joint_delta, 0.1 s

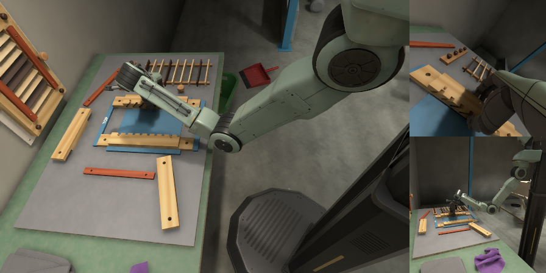R joints -17 27 91 -37 -101 58, 687 63 50, 2 -1 -100, 58 -82 2, 44, tips 20 24 148, 31 87 150, 8 87 150, -14 52 67. Torso joints 576. Base. Camera 16 401 746, 44 -38 -81, -74 -66 -10

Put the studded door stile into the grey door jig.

R500498495500505504485t503526494i499488497m499488496r500500500 B500500500
